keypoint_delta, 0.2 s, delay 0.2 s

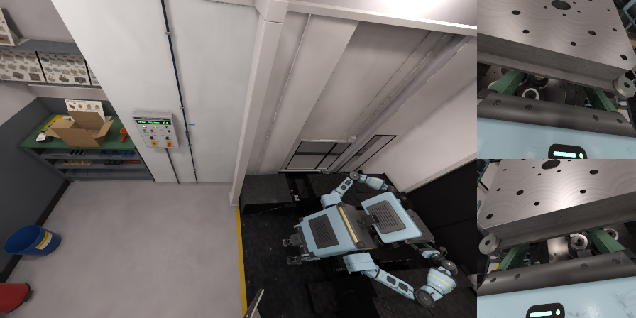R 1592 1279 281, -3 51 86, 100 0 3, 110. L 1573 1280 526, 11 51 -85, -99 2 -12, 110. Base. Camera 2476, 8 78 63, 99 -11 0

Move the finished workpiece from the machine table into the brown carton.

R495490507493501498501495506 L497491494495498499504494498 B500500500
